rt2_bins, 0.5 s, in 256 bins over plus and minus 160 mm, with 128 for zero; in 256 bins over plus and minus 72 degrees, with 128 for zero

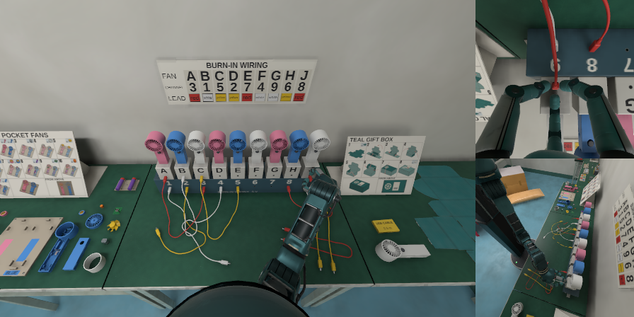R 603 -301 136, 84 1 -54, 26 87 42, 19, tips 0 -17 153, 16 9 152, -16 9 153. Base. Head 0 46. Camera 111 0 757, 70 0 -72, 0 -100 0

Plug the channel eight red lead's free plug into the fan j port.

0 128 128 129 128 128 128 232 128 128 128 128 128 128 133 125 127 128 128 128 128 128
